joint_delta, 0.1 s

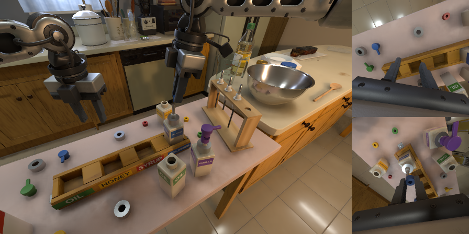R joints 119 32 -106 92 -59 80 146, 456 -92 215, -1 19 -98, -100 0 0, 20. L joints 104 34 -96 91 -79 92 -137, 478 144 160, 0 -1 -100, -23 -97 1, 44. Torso joints 402. Base. Camera 124 -17 424, 75 -16 -64, -21 -98 0

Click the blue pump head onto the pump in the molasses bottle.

R487484497487492486501496 L485563484512479492542500 B500500500
